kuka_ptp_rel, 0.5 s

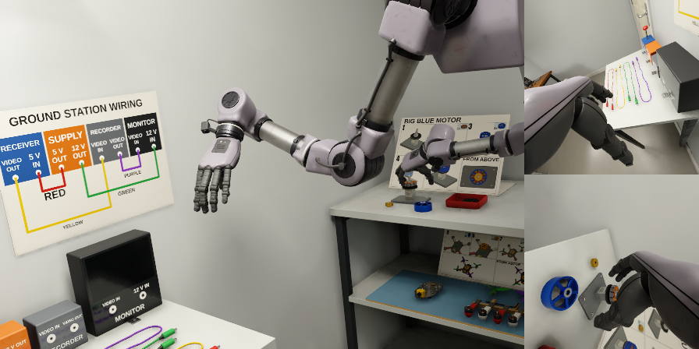R joints -16 19 97 -18 -39 -1, 417 -463 92, 14 -58 -80, 98 20 3, 76, tips 15 2 124, 25 93 126, 5 93 125, -11 40 66, -27 38 60. L joints 24 1 89 -40 -115 93, 484 385 254, 9 3 -100, 33 -95 0, 96, tips 15 12 123, 26 -105 124, 5 -106 125, -16 -106 122, -40 -102 103. Torso joints 805. Base. Camera -362 1111 516, 68 -71 -19, -74 -67 -12

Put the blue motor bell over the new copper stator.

R: PTP_REL {A1 -1.65, A2 -4.40, A3 -2.93, A4 -6.07, A5 2.37, A6 2.98}
R: GRIP(75.7)
R: SET_thumb({thumb_x 0.0, thumb_y -3.1, thumb_z 0.0})
R: SET_little({little_x 0.0, little_y 0.0, little_z 1.1})
L: PTP_REL {A1 -0.06, A2 0.01, A3 0.05, A4 0.00, A5 -0.01, A6 -0.01}
